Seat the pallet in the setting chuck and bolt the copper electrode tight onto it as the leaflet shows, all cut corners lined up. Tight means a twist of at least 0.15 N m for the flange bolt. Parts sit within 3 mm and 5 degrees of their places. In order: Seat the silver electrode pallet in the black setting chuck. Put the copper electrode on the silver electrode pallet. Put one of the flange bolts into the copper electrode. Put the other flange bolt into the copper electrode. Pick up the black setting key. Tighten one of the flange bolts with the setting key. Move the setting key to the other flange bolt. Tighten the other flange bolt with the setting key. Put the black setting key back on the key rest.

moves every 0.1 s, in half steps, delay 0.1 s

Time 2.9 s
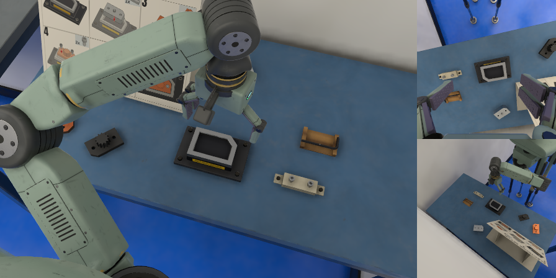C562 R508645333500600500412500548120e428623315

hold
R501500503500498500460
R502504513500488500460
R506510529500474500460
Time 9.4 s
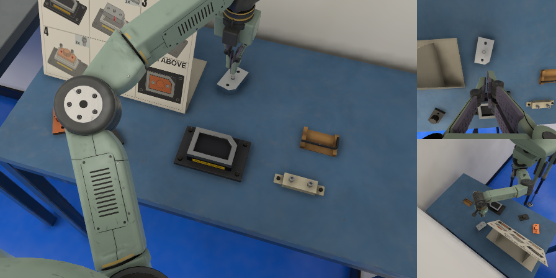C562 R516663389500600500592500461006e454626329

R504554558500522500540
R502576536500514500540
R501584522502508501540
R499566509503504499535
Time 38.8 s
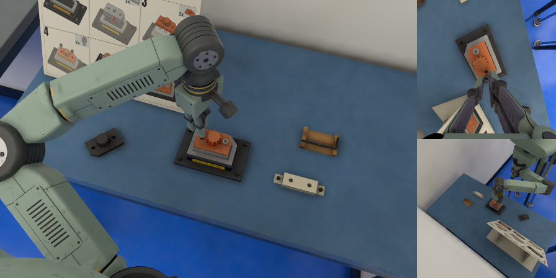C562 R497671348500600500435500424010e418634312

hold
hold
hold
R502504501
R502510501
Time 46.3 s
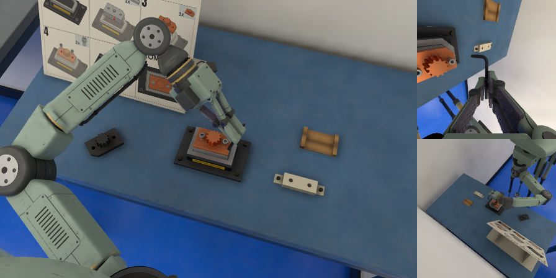C562 R512661337568554451560420495005e412661315

R465530493493490492500
R485528498
R497518501
hold
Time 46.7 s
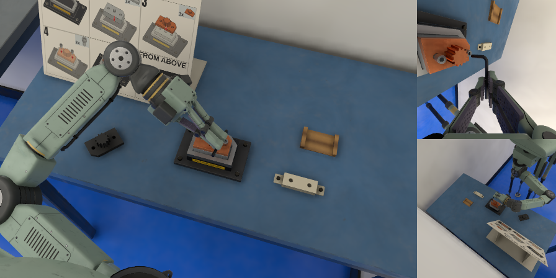C562 R505666336574548454555417503005e403672304

hold
hold
R501504498
R504508498
R503508499
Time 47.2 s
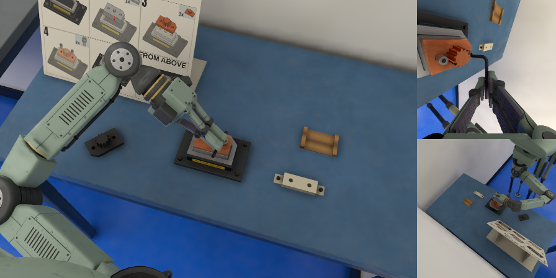C562 R505667336574548454556417503005e403673304

R500506500
R501506503501500498500
R501506503505500499500
R499512497517500494500
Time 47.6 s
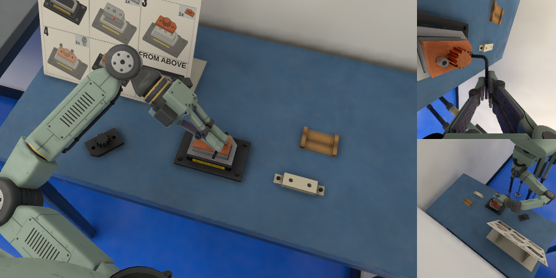C562 R506668336575548454555416502005e403674304

R495516488530498487500
R495520485534498485500
R495518488528500488500
R497510494517502494500
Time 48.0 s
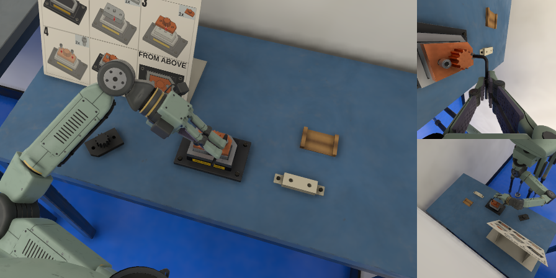C562 R505671334579550465548413485005e400680298

hold
hold
R500502500497500501512
hold
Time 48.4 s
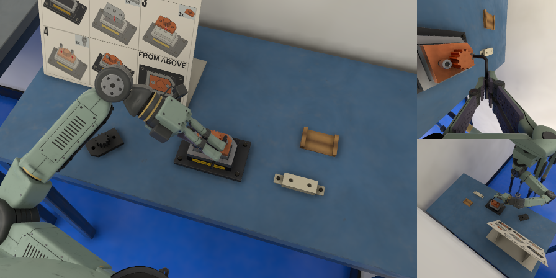C562 R505672333580550467546413480005e399682296

hold
hold
R499498502
R491496504
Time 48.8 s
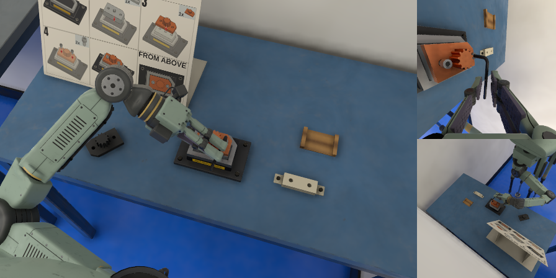C562 R505672333580550466546413481018e399683297

R480490507502500501500
R475482511503502506500
R478474510506504513500
R493464505514508529500
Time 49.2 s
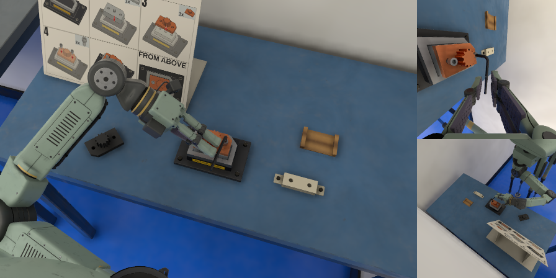C562 R501669335578553466549415479018e399680296

R507458500520512541500
R528460495526516552500
R542474492530516556500
R552488490533516556500
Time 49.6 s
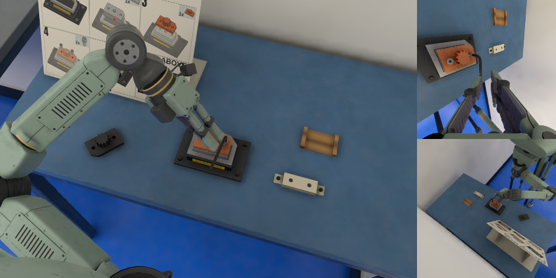C562 R503662335555578470569438463018e403659304

R557498489534516554500
R557510489533516551500
R550524489533514547500e586418531
R535544492527510537500e568464534
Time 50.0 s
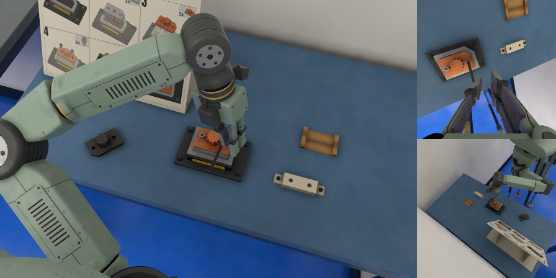C562 R515662333518598487580478444018e420632313

R519558495520504525500e541492526
R505552499511500513500
R501534498508500507500
R500516500
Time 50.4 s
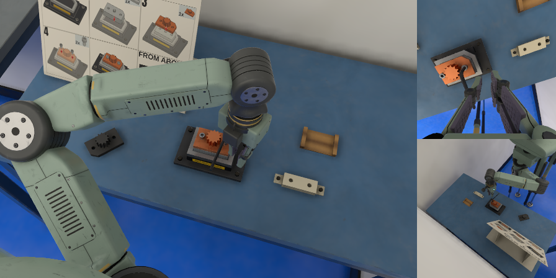C562 R518673332501600499580499440018e430627318

hold
R500500500
hold
R498500499
R482500494
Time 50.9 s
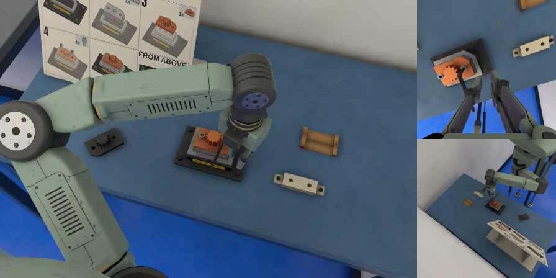C562 R518674332500600500580500440018e430627318

R460500493
R425500510
R405500537
R424500581
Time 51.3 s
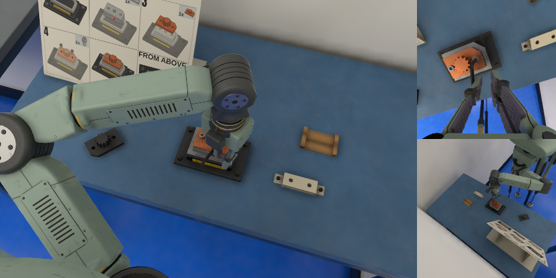C562 R507674333500600501580500440018e423629314

R468500611
R533502611
R585502581
R616500523
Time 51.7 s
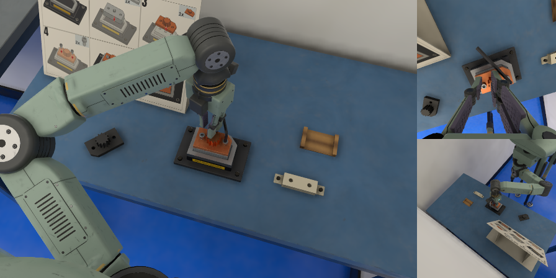C562 R505674353501600499580499440018e422634316

R614498462
R574498407
R518500381
R449500397e436502463
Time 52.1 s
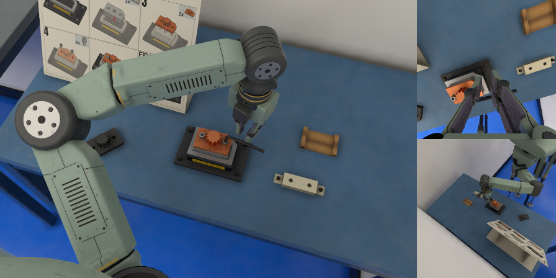C562 R523674343500600500580500440018e437629324

R403500432498500499500
R385500499
R400500558
R448500602
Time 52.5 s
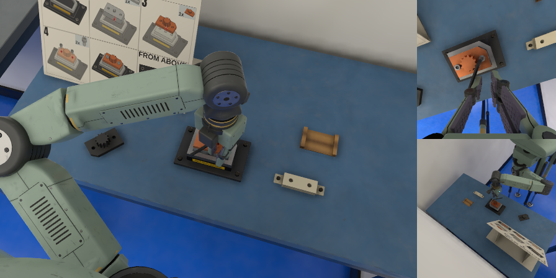C562 R505674335501600501580500440018e421632314

R507502617
R571502594
R611502548
R614498478
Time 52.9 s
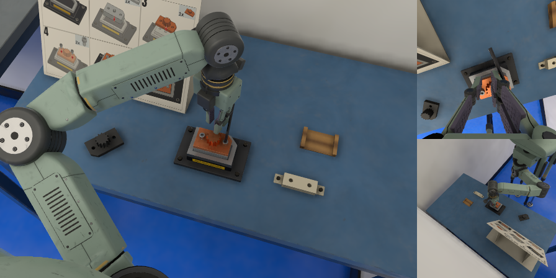C562 R509674355500600499580499440018e426635319

R591498423
R532498389
R472500385e452498470
R415500423
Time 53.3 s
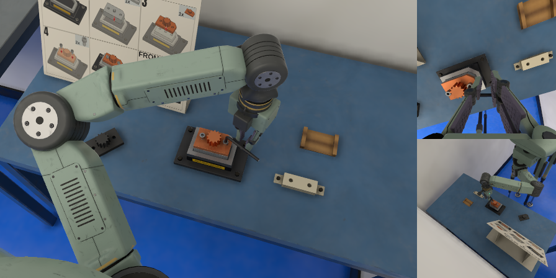C562 R522674339500600500580500440018e437630324

R384500473
R393500542
R429500591
R491502615
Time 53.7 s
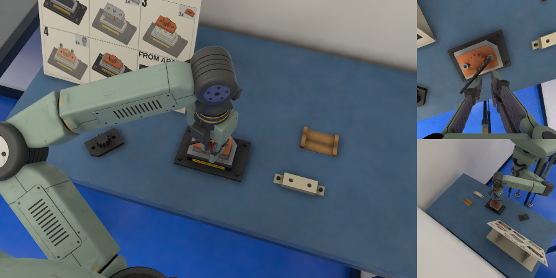C562 R502673338501600500580500440018e419635314

R551502608
R600500562
R622500505
R600498438
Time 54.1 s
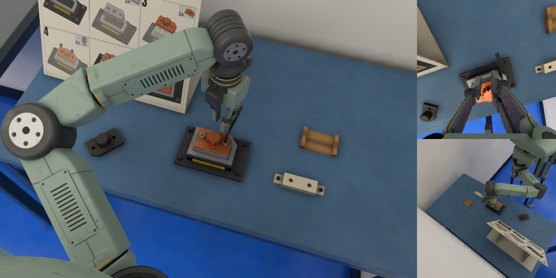C562 R513674355500600499580499440018e429636322

R555500396
R490500386
R432500406e423508458
R394500460e403532449
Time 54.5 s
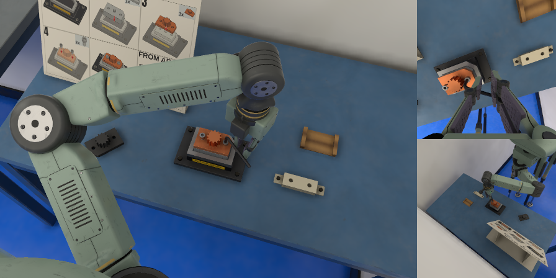C562 R520674336500600501580501440018e435631324

R383500518
R418500578e452522470
R466500612e501486494
R534500610e557470533
